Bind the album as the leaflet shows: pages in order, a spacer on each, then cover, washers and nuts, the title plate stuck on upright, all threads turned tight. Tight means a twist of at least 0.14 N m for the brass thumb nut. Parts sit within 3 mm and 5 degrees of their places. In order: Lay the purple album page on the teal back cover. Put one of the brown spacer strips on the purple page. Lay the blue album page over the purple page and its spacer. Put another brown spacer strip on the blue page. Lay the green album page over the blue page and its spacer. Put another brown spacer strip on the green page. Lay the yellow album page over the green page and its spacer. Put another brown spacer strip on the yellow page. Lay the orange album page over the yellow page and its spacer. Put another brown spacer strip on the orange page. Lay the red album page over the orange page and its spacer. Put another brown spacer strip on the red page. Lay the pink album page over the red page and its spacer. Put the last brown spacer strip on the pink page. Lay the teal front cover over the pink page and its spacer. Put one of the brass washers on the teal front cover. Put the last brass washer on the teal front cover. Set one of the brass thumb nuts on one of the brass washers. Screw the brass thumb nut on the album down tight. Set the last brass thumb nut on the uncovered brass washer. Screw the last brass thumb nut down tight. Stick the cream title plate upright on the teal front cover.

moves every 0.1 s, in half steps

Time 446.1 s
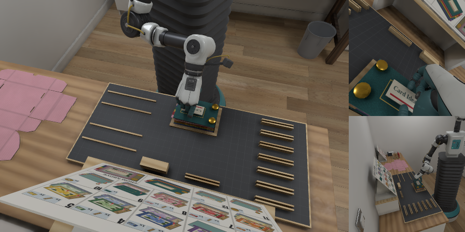C558 R514668359500600500472500404019t517522607i518568608m506544564r490541558l478541552e463634438

hold
hold
R504502501501500498500
R501506503501500496500
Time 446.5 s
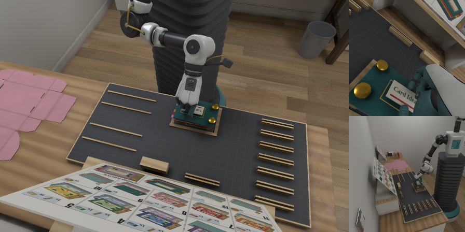C558 R514668359500600500472500404019t516522607i517568608m506544564r490542557l478541552e463634438

R501508503500500496500
R501508503500498496500
hold
hold
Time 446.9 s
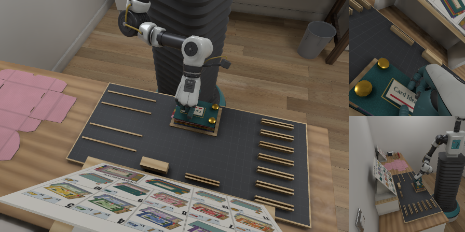C558 R514670359503600500473501404019t516522607i517568608m506544564r490542557l478541552e461633439

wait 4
R502498501
hold
hold
R503500499500502500500
R503502499501504498500
R502502501501504498500
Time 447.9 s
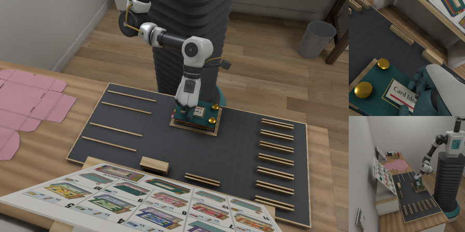C558 R514671359504600500471501404019t516522607i517568608m506544564r490542557l478541552e462633439

R502502501
hold
R502500501
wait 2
Rt500501499i501497499
Rt499500500i500499500
Rt500498500i500502500
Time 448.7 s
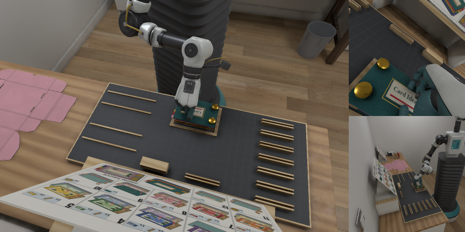C558 R514671359504600500471501404019t516522607i517568608m506544564r490542557l478541552e462633439

Rt499495500i499505500
Rt498494500i499508500m500499502r500500502l500500502
Rt498495500i499508500m500499505l501498503
Ri499506500m500499507r500498506l501497503
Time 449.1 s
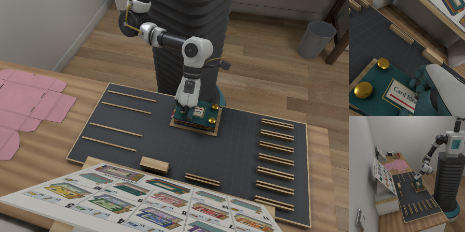C558 R514671359504600500471501404028t514517607i516576607m506543568r490542559l479540554e462633439

Rt501498499i499504500m500500506r500500504l500498503
R502496501t502500500i500500501m500500505r500499506l500500505
R502492501t502504500i501495500m500500501r500500503l500501503
R502488501t501507499i501492499m500500497r500500498l500501499
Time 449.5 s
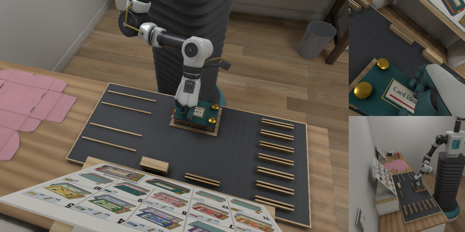C558 R514671359504600500471502404026t516518607i517574607m506543573r490541565l478539559e462633439

R502486501t501508499i501492498r500500497l501500497
R502488501t500499500i499503501m500500502r500500502l500500501
Rr500499503l501499502
Ri499505501r500500502l500500502
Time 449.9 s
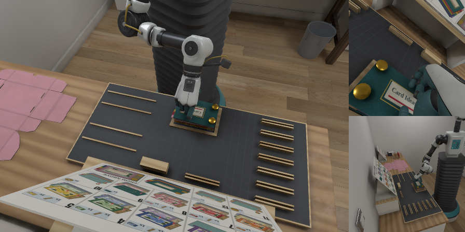C558 R514669359504600500471501404023t516520606i516574608m506543573r490540565l479539558e461633438

R504496501r500500501l500500501
Rt502511500i502488500
Rt502512500
Ri501489500
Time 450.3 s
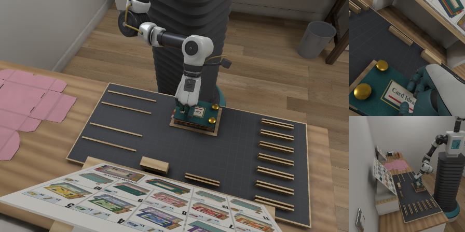C558 R514669359504600500471501404010t518529607i518565608m506543574r490540566l478539559e461633438

Rt500505500
Rt499494499i500498499
Rt500497499i501496498m500500498r500500498l501500499
Rt500500499i500499500m500500501r500500501l501500500
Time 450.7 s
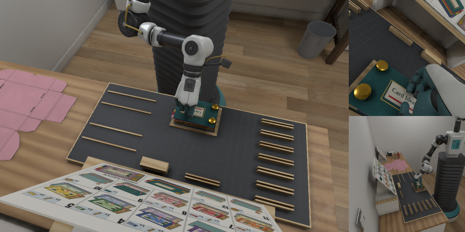C558 R514669359504600500471501404009t517527606i518560607m506543573r490540565l479539559e462633438

Rr500500501
Rt500504501r500500501l500500501
Rt500501500i500498499m500501500r500500499
Rt500502500i500501500r500500499
Ri500501500r499500500
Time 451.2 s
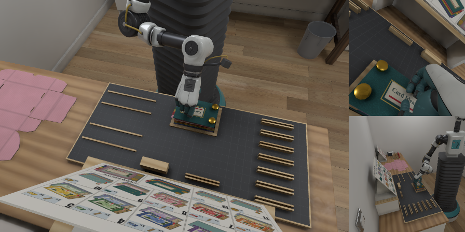C558 R514669359504600500471501404006t517532606i518561608m506544574r490540566l479539560e461633438

Rr500500501
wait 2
R502502501
R502506501
R501508503
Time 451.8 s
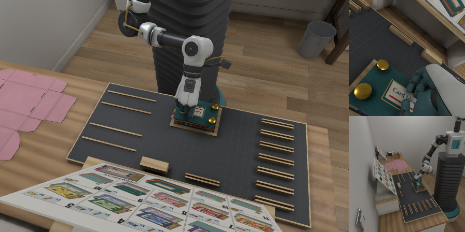C558 R514670359504600500471501404005t517532606i518562608m506544574r490540566l479539560e462633438

R501508503
R501506503
R502504501
R502506501
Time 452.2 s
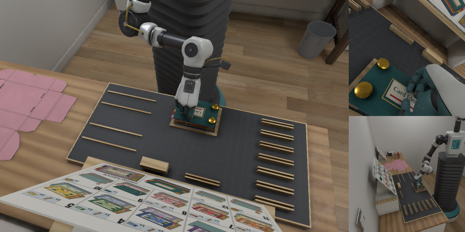C558 R514671359504600500471501404005t517532606i518561607m506544574r490540566l479539560e462633439

hold
hold
R502506501502502501500t500500501i499500502
hold
R501502503t499489501i498512502
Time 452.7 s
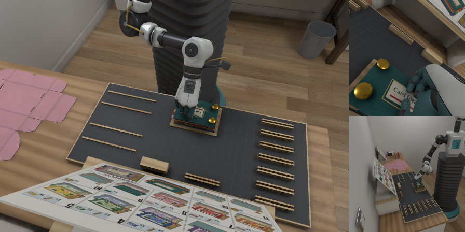C558 R514671359504600500470501405005t517532606i518561607m506544574r490540566l479539560e462633439

R501494503t498478505i496528507
R502482501t498472510i496532510
R501464498t497477509i498524508
R498446495501498503500t498494505i499518505
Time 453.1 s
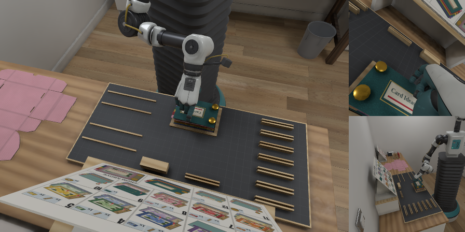C558 R514667359504600500470501405051t514503616i514594617m506544574r490540566l479539560e461633437

R497422490t500502502i501502502
R496408488500498504500t501505501i501492501
R495402485500498504500t501503500i501489500
R497406486500498504500i500492500
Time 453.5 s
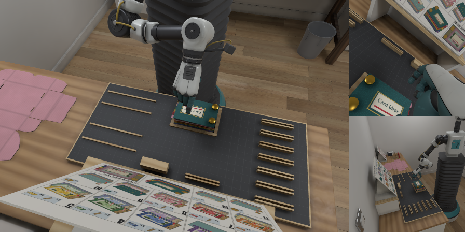C558 R513652357502600500471501404044t515508618i515589619m506544574r490540566l479539560e456625426

R498418489499498504500
R498442493
R501470496501500503500
R502488501i500500499
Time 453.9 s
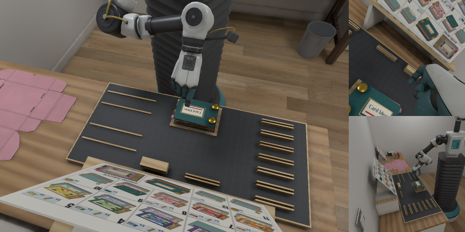C558 R512640355500600500472500404041t515508617i515585619m506544574r490540566l479539560e451615416

hold
hold
hold
hold
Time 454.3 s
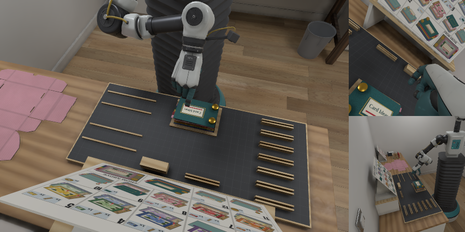C558 R512640355500600500472500404041t515508617i515585618m506544574r490540566l479539560e451616416

hold
hold
hold
hold
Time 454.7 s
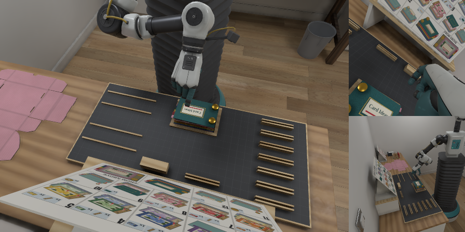C558 R512640355500600500472500404041t515508617i515585618m506544574r490540566l479539560e451616416

done
